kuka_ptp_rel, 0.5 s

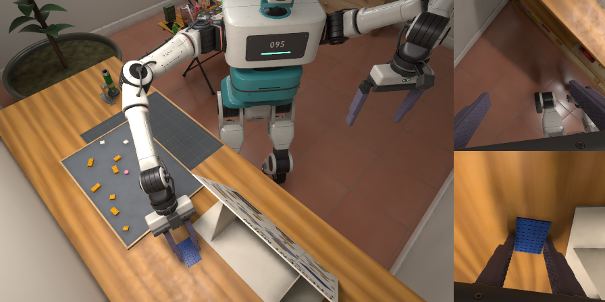R joints 98 44 -125 62 -57 36 -23, 683 -339 817, 47 24 -85, -45 89 0, 47. L joints 135 36 -114 87 -55 97 -135, 462 213 1098, 0 0 -100, 0 -100 0, 128. Torso joints 305. Base. Camera 957 -252 1665, -60 6 -80, 11 99 0

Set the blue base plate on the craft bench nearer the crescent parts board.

R: PTP_REL {A1 5.94, A2 8.58, A3 2.24, A4 8.07, A5 -0.41, A6 7.36, A7 -8.61}
R: GRIP(36.6)
L: PTP_REL {A1 -0.03, A2 -0.03, A3 0.00, A4 -0.07, A5 0.00, A6 0.01, A7 -0.04}
